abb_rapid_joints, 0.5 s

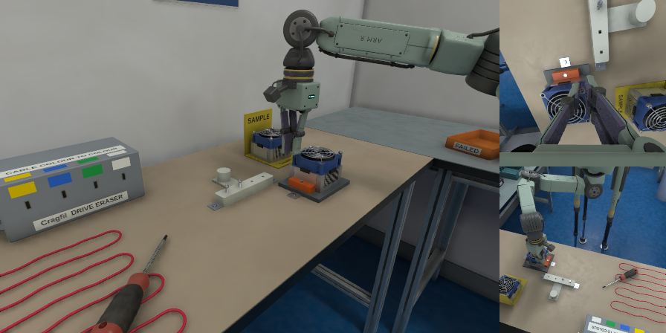R joints 58 103 -82 94 -77 97 -48, 744 -89 902, 0 0 -100, 100 -7 0, 9. Torso joints 591. Base. Camera 314 400 1128, 71 -59 -40, -64 -77 1
MoveAbsJ [58.1,102.7,-81.5,93.8,-76.6,97.3,-48.3], vmax, fine, tool0;
g_MoveTo 8.6;
Set_torso [590.8];
Set_base [0.0,0.0,0.0];

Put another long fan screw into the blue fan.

MoveAbsJ [58.1,103.8,-82.2,93.5,-75.7,96.5,-35.1], vmax, fine, tool0;
g_MoveTo 6.0;
Set_base [-0.1,0.1,0.0];
